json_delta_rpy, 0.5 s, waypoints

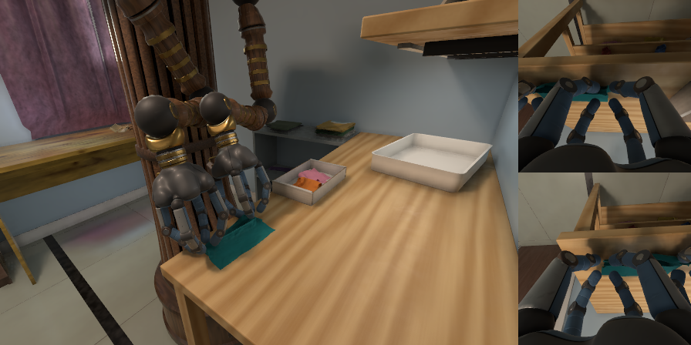R 441 -314 833, 32 0 -95, 67 70 23, 29, tips 0 -24 180, 24 0 177, 1 25 178, -22 0 178. L 434 -153 833, 41 -4 -91, -64 70 -31, 31, tips 0 26 179, 25 0 178, 0 -25 178, -25 0 178. Base. Camera 825 -540 1178, -62 68 -40, 75 66 -4

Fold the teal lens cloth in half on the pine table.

{"right": {"position": {"x": -35.8, "y": -15.8, "z": 16.6}, "rotation": {"roll": -0.2, "pitch": 10.5, "yaw": 0.0}, "grip": 0.16, "thumb": {"thumb_x": 0.0, "thumb_y": -2.8, "thumb_z": 0.1}, "index": {"index_x": 1.9, "index_y": 0.0, "index_z": 1.6}, "middle": {"middle_x": -0.1, "middle_y": 0.9, "middle_z": 1.0}, "ring": {"ring_x": -4.0, "ring_y": 0.0, "ring_z": 1.2}}, "left": {"position": {"x": -37.4, "y": 14.7, "z": 15.6}, "rotation": {"roll": -0.2, "pitch": 5.5, "yaw": 0.0}, "thumb": {"thumb_x": 0.0, "thumb_y": 0.0, "thumb_z": 0.4}, "index": {"index_x": 0.8, "index_y": 0.2, "index_z": 0.6}, "middle": {"middle_x": -0.3, "middle_y": -0.5, "middle_z": 0.6}, "ring": {"ring_x": -0.8, "ring_y": 0.0, "ring_z": 1.0}}, "base": {"forward": 0.2, "left": -0.1, "turn_left": 0.0}}
